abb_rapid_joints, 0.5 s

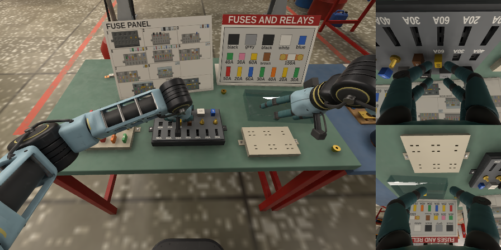R joints 65 80 -58 130 -111 77 138, 474 -296 169, 50 1 -87, -2 100 0, 41, tips 18 -29 131, 19 29 131, -19 66 131, -19 -66 131. L joints 63 20 -73 96 -143 89 158, 550 30 69, 49 1 -87, -1 100 1, 21, tips 19 18 131, 19 -19 131, -19 -19 131, -19 18 131. Torso joints 697. Base. Head 0 52. Camera 129 -2 541, 62 0 -78, 0 -100 0
T_ROB_R: MoveAbsJ [64.6,80.5,-58.1,129.7,-111.1,77.3,138.2], vmax, fine, tool0;
T_ROB_R: g_MoveTo 41.2;
T_ROB_R: Set_thumb [18.1,-28.8,130.9];
T_ROB_R: Set_index [18.6,28.6,130.9];
T_ROB_R: Set_middle [-18.6,66.1,131.3];
T_ROB_R: Set_ring [-18.6,-66.3,131.3];
T_ROB_L: MoveAbsJ [63.1,19.9,-72.6,96.1,-142.6,89.3,158.2], vmax, fine, tool0;
T_ROB_L: g_MoveTo 20.6;
T_ROB_L: Set_thumb [19.0,18.2,130.6];
T_ROB_L: Set_index [18.6,-18.6,131.5];
T_ROB_L: Set_middle [-18.6,-18.5,131.2];
T_ROB_L: Set_ring [-18.6,17.9,130.6];
Set_torso [697.4];
Set_base [0.0,0.0,0.0];
Set_head [0.0,51.5];

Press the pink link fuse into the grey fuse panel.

T_ROB_R: Set_thumb [18.2,-29.6,130.9];
T_ROB_R: Set_index [18.6,28.4,130.7];
T_ROB_R: Set_middle [-18.6,66.3,131.4];
T_ROB_R: Set_ring [-18.6,-66.0,131.4];
T_ROB_L: MoveAbsJ [63.9,19.8,-71.9,96.5,-141.9,90.3,158.0], vmax, fine, tool0;
T_ROB_L: g_MoveTo 21.0;
T_ROB_L: Set_thumb [19.0,18.1,130.6];
T_ROB_L: Set_index [18.6,-19.2,131.6];
T_ROB_L: Set_middle [-18.6,-18.6,131.1];
T_ROB_L: Set_ring [-18.6,17.5,130.5];
Set_base [-0.1,-0.1,0.0];
